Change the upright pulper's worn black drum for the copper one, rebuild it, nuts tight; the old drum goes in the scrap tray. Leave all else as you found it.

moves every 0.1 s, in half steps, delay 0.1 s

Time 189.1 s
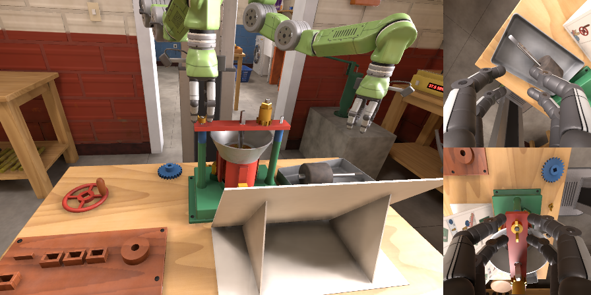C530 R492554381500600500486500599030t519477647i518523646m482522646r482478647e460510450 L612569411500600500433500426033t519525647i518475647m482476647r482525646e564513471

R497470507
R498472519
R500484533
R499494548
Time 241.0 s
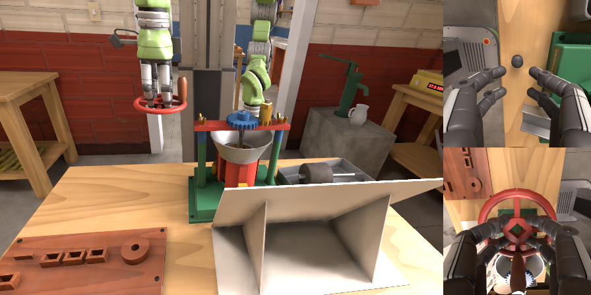C530 R471545378499600500487500599019t519483645i518519645m482519646r482482646e453505450 L530607428500600500514500401032t519524646i518476647m482476647r482524646e541535504

R605482516500502498500e540482488
R605486516e544488487
R605488516e548490487
R607488516e552488486
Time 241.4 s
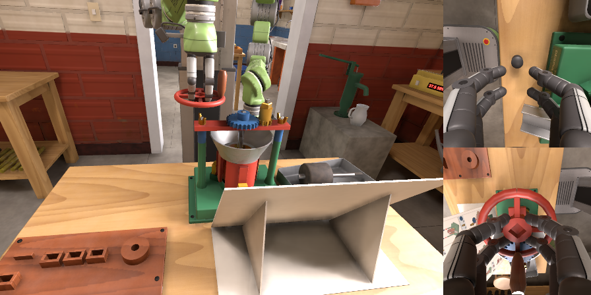C530 R494542382500600500488500599019t519483645i518519645m482519646r482482646e462501448 L530607428500600500514500401032t519524646i518476647m482476647r482524646e542536504

R605488516
R601490517
R592490515
R579490512
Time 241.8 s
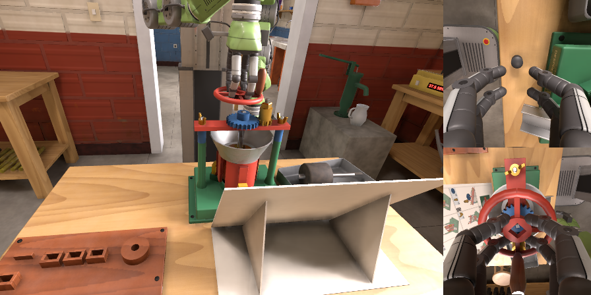C530 R517540385499600500488500599019t519483645i518519645m482519646r482482646e474498445 L530607428500600500514500401032t519524646i518476647m482476647r482524646e542536504

R562490510
R545492508i501471486m501470486r501529486
R526494506
Ri501471486m501470486r501530486
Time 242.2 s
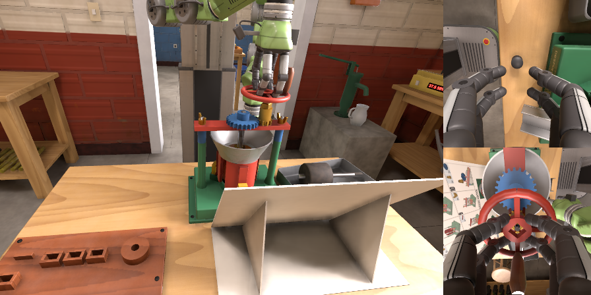C530 R532539387499600500488500599019t519483645i518519645m482519646r482482646e482496443 L531607428500600500514500401032t519524646i518476647m482476647r482524646e542536504

Ri501471486m501471486r501530486
Ri501471486m501471486r501530486
Ri501471486m501471486r501530486
R499502502i501471486m501471486r501530486
